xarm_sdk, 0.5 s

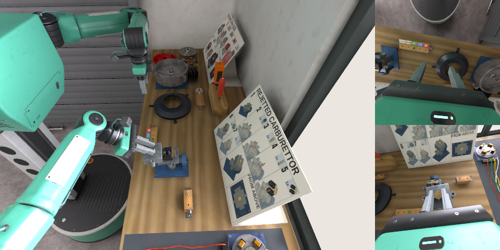R 540 -139 190, 73 13 -67, 18 -98 0, 20. L 467 153 233, 0 0 -100, -9 100 0, 59. Base. Camera 694 -529 764, -4 66 -75, 100 6 0
right.set_servo_cartesian([540.0, -139.0, 189.7, -179.9, -48.0, 10.3])
right.set_gripper_position(155)
left.set_servo_cartesian([466.8, 153.4, 232.8, 179.9, 0.0, -174.7])
left.set_gripper_position(459)
base.move(0.0, 0.0, 0.0)

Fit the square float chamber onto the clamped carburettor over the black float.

right.set_servo_cartesian([537.0, -110.6, 187.4, -180.3, -48.2, 5.7])
right.set_gripper_position(0)
left.set_servo_cartesian([466.0, 153.6, 233.3, 179.9, 0.1, -174.7])
